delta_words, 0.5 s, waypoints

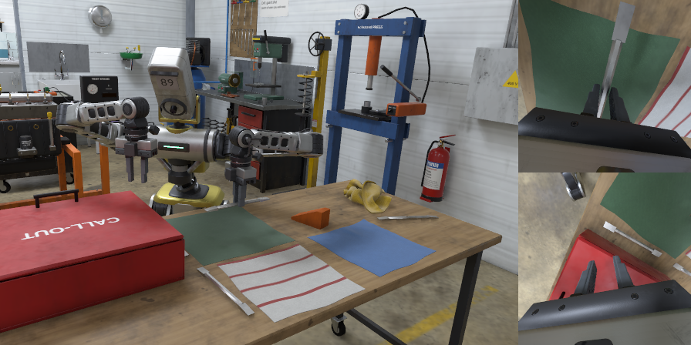R -343 391 1199, 0 100 0, 98 0 -19, 31. L -40 471 1255, 0 100 0, 58 0 -82, 18. Base. Camera 573, 1 28 96, 100 -5 0

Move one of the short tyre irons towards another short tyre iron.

R right 0 L up 1 close 18 B521500500
